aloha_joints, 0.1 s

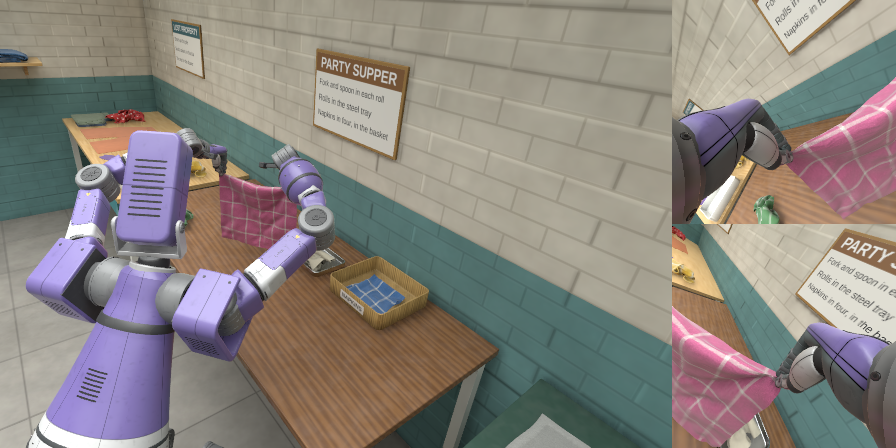R joints 147 32 -90 74 70 -64 41, 712 -137 371, 35 0 -94, 93 11 35, 0, tips 13 36 125, 18 48 125, 4 48 125, -13 47 122. L joints 149 33 -93 74 72 -63 41, 709 148 372, 34 1 -94, -94 10 -34, 0, tips 14 -37 124, 17 -50 125, 5 -47 124, -12 -47 122. Torso joints 341. Base. Camera -584 -596 937, 86 20 -46, 26 -96 7
[2.603, 0.579, -1.626, 1.297, 1.255, -1.096, 0.711, 0.00, 0.014, -0.037, 0.124, 0.017, -0.050, 0.125, 0.005, -0.047, 0.124, -0.012, -0.047, 0.122, 2.562, 0.561, -1.565, 1.291, 1.216, -1.113, 0.707, 0.00, 0.013, 0.036, 0.125, 0.018, 0.048, 0.125, 0.004, 0.048, 0.125, -0.013, 0.047, 0.122, 0.341, 0.000, 0.000, 0.000]

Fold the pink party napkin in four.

[2.602, 0.580, -1.627, 1.298, 1.254, -1.095, 0.712, 0.00, 0.018, -0.060, 0.116, 0.019, -0.036, 0.119, 0.005, -0.043, 0.122, -0.012, -0.048, 0.122, 2.563, 0.562, -1.565, 1.293, 1.215, -1.113, 0.709, 0.00, 0.018, 0.062, 0.115, 0.020, 0.034, 0.119, 0.005, 0.042, 0.122, -0.013, 0.047, 0.122, 0.341, 0.000, 0.000, 0.000]
